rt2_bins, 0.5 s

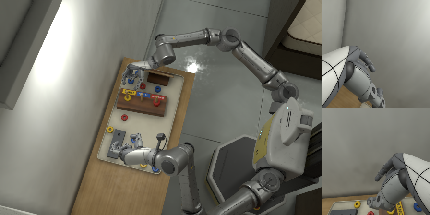R 822 -14 1040, 11 73 -67, 99 -16 -1, 27, tips 14 20 134, 16 81 135, 7 47 80, -11 43 71. L 702 314 1309, 58 -58 -57, -70 -71 1, 27, tips 15 -21 123, 16 -81 124, 7 -47 80, -11 -43 71. Camera 484 616 2517, 10 -36 -93, -95 -32 2

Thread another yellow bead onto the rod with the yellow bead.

0 90 213 136 128 127 140 187 128 128 128 128 128 128 128 128 128 128 128 128 128 128 128 128 128 128 188 128 128 128 128 128 128 128 128 128 128 128 128
